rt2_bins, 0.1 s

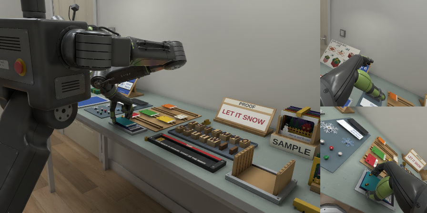R 352 -51 847, 2 0 -100, 96 -27 2, 52, tips 15 12 125, 24 79 125, 7 79 125, -10 42 57, -22 41 52. L 495 152 1175, 51 -69 -51, -86 -43 -26, 96, tips 15 12 123, 21 -106 124, 4 -106 125, -13 -107 122, -28 -104 102. Base. Camera -461 -714 1229, 83 48 -30, 51 -86 4

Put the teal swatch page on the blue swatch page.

0 128 128 128 128 128 128 155 128 125 128 128 130 128 128 130 129 128 128 128 128 128 128 128 128 128 128 128 128 0 128 128 128 128 128 128 128 128 128 128 128 128 128 128 128 128 128 128
